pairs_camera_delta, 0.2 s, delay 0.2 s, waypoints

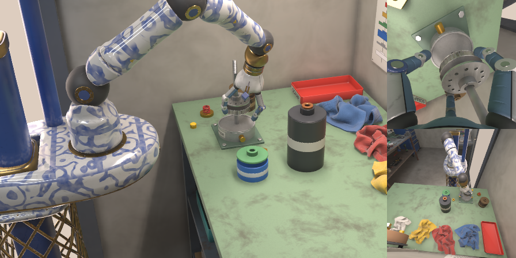R 153 -65 1761, -16 73 66, -71 -55 44, 92, tips 0 -50 147, 49 25 147, -51 25 147. Base. Camera 926, -7 -87 -49

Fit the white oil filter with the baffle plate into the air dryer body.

position x=+3 y=+32 z=+17 rotation rx=+0.0 ry=+0.2 rz=-0.2 grip=-15 thumb thumb_x=+0 thumb_y=+0 thumb_z=+0 index index_x=-10 index_y=-2 index_z=+0 middle middle_x=+11 middle_y=-2 middle_z=+0 | base forward=+0 left=+1 turn_left=+0.0
